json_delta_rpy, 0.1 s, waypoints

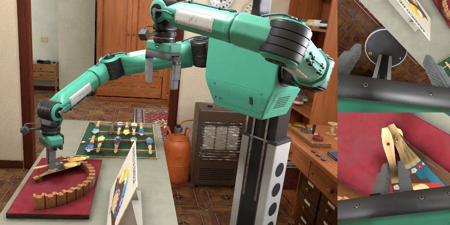R 688 -387 88, 1 0 -100, -4 -100 0, 15. L 498 -9 461, 0 0 -100, 0 -100 0, 110. Base. Camera 1213 806 672, -65 -70 -27, -74 66 7

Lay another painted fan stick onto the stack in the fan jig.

{"right": {"position": {"x": -0.7, "y": -12.8, "z": -2.0}, "grip": 0.00}, "left": {"position": {"x": 0.4, "y": 0.5, "z": -0.4}, "rotation": {"roll": 0.0, "pitch": 0.1, "yaw": 0.0}}, "base": {"forward": 0.1, "left": 0.0, "turn_left": 0.0}}
